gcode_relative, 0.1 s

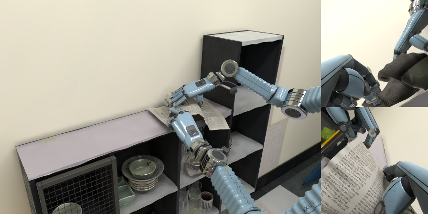R 660 -132 624, 20 -16 -97, 61 79 -1, 103, tips 16 28 127, 25 152 128, 6 143 128, -11 154 123, -28 146 106. L 627 1 634, 75 -35 -56, -54 17 -83, 0, tips 15 -81 125, 22 -92 127, 6 -90 127, -9 -65 58, -22 -63 51. Camera 122 753 1091, 56 -73 -40, -79 -61 1

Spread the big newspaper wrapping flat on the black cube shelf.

T1 G91 G1 X0.0 Y0.0 Z0.0 A0.0 B0.0 C0.0 S88.2
T2 G91 G1 X0.0 Y0.0 Z0.0 A0.0 B0.0 C0.0 S0.2
